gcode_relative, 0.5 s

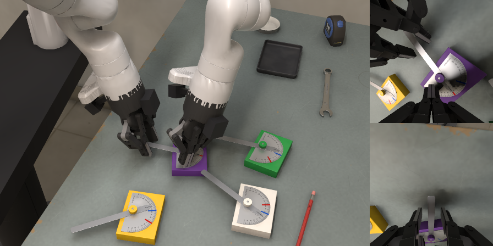R 451 -82 36, 29 -2 -96, 7 100 0, 37. L 540 -114 45, -22 -24 -94, 66 68 -33, 0. Camera 649 -711 747, -13 69 -71, 98 19 0

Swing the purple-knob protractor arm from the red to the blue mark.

T1 G91 G1 X0.0 Y0.0 Z0.0 A0.0 B0.0 C0.0 S11.0
T2 G91 G1 X0.0 Y0.0 Z0.0 A0.0 B0.0 C0.0 S0.4
